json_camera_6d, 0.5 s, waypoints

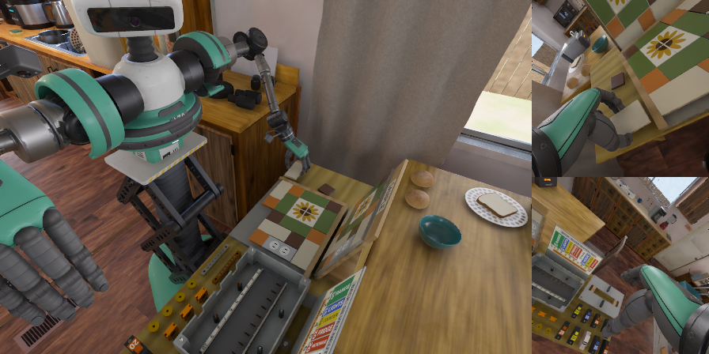R -222 89 295, -2 76 65, 85 36 -39, 96, tips 15 -12 123, 21 106 124, 4 106 125, -13 107 122, -28 104 102. L 124 -33 1131, -2 75 67, -87 -34 36, 47, tips 15 -16 124, 24 -77 125, 7 -78 125, -9 -40 62, -21 -39 57. Base. Camera 1556, 2 -75 -66
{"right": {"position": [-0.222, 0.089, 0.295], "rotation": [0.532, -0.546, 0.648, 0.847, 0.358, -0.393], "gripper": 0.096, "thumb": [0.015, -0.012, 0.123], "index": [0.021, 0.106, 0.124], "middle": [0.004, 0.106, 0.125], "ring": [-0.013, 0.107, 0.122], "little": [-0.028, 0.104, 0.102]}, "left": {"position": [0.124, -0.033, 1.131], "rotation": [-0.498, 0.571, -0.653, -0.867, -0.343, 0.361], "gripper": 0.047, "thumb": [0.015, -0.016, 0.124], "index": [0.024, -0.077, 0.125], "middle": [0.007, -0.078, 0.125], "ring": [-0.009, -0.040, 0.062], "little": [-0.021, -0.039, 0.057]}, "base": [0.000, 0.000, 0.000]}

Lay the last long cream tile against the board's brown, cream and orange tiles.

{"right": {"position": [-0.223, 0.089, 0.295], "rotation": [0.532, -0.546, 0.647, 0.847, 0.358, -0.393], "gripper": 0.096, "thumb": [0.015, -0.012, 0.123], "index": [0.021, 0.106, 0.124], "middle": [0.004, 0.106, 0.125], "ring": [-0.013, 0.107, 0.122], "little": [-0.028, 0.104, 0.102]}, "left": {"position": [0.070, 0.006, 1.067], "rotation": [-0.505, 0.569, -0.649, -0.863, -0.347, 0.367], "gripper": 0.032, "thumb": [0.016, -0.029, 0.123], "index": [0.024, -0.070, 0.125], "middle": [0.006, -0.070, 0.123], "ring": [-0.010, -0.040, 0.058], "little": [-0.021, -0.039, 0.053]}, "base": [0.000, 0.000, 0.000]}
